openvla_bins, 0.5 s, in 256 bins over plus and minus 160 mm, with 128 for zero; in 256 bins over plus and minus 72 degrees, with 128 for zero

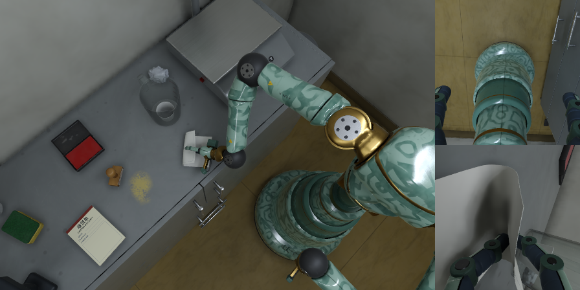R -89 13 1034, -80 -13 58, -54 -26 -80, 0, tips 0 -3 98, 0 6 99. L 227 330 934, 0 30 95, -69 -69 22, 83, tips 0 50 96, 0 -49 97. Camera 1015, 0 -30 -95

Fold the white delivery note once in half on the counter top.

131 126 124 126 117 133 1 128 128 128 128 128 128 128 128 128 128 128 128 255 128 128 128 128 128 128
